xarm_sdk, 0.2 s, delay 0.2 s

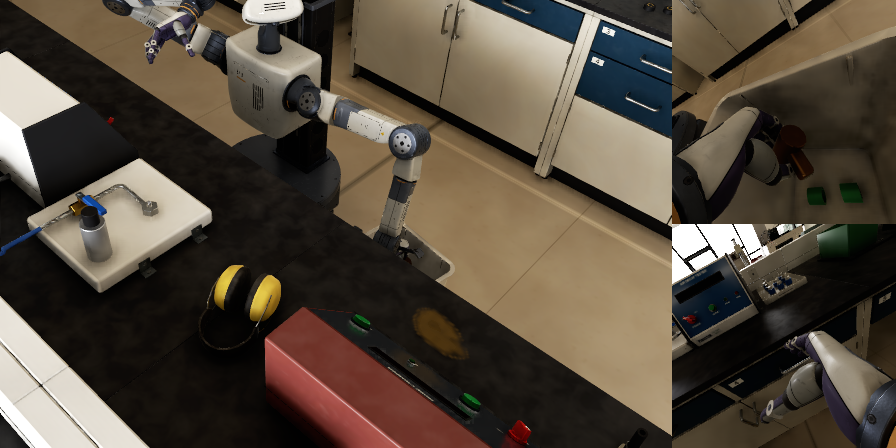R 369 -75 859, 51 69 -52, 79 -61 -3, 96, tips 15 -12 123, 21 106 124, 4 106 125, -13 107 122, -28 104 102. L 50 603 234, -2 7 -100, 95 31 0, 33, tips 11 -21 124, 22 -68 125, 4 -71 126, -14 -67 122, -28 -88 110. Camera 1430 1414 1939, -56 -44 -70, -66 75 6
right.set_servo_cartesian([368.7, -75.2, 858.5, -176.2, -58.8, 49.2])
right.set_gripper_position(850)
right.move_thumb(14.9, -12.0, 123.1)
right.move_index(21.1, 105.6, 124.2)
right.move_middle(3.9, 106.3, 125.3)
right.move_ring(-12.5, 106.7, 121.6)
right.move_little(-28.1, 104.4, 102.2)
left.set_servo_cartesian([49.8, 603.5, 234.4, 179.9, -3.9, 108.1])
left.set_gripper_position(293)
left.move_thumb(11.1, -21.4, 124.0)
left.move_index(22.0, -68.2, 125.4)
left.move_middle(4.0, -70.7, 125.9)
left.move_ring(-13.5, -67.2, 121.5)
left.move_little(-27.6, -88.0, 109.6)

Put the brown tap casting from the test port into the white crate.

right.set_servo_cartesian([368.8, -75.2, 858.3, -176.3, -59.0, 49.3])
left.set_servo_cartesian([50.1, 603.1, 136.2, 179.8, -4.0, 108.1])
left.set_gripper_position(156)
left.move_thumb(11.1, -37.1, 120.7)
left.move_index(21.4, -60.7, 123.4)
left.move_middle(4.5, -65.4, 124.4)
left.move_ring(-13.6, -66.1, 121.4)
left.move_little(-27.7, -89.2, 109.1)
